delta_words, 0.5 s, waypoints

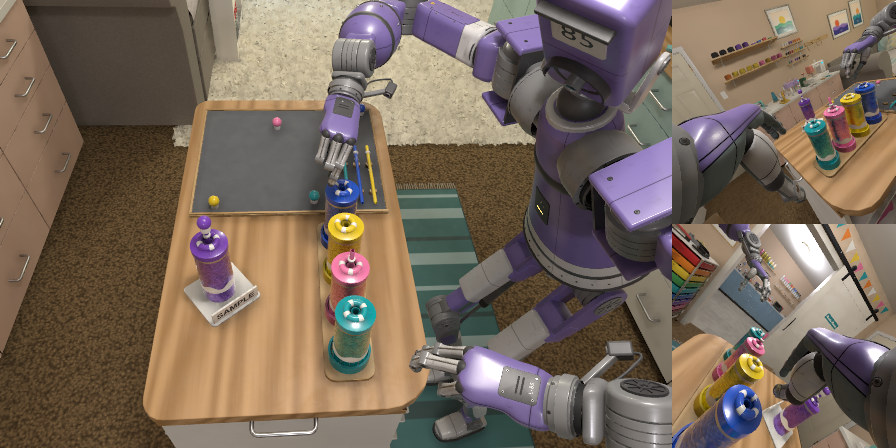R 25 635 646, -22 88 -42, -5 -44 -90, 6, tips 15 32 124, 15 62 125, 6 44 74, -10 41 66. L 183 625 270, -29 91 30, 89 38 -27, 85, tips 15 4 124, 24 -97 125, 7 -97 125, -10 -40 66. Base. Camera 849, 4 76 64, 100 -5 0

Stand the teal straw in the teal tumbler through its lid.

R left 6 down 40 away 101 tipnear 3 cw 24 tipright 24 open 1t500500500i500500500m500500500r500500500 L right 0t500500500i500500500m500500500r500500500 B500500500
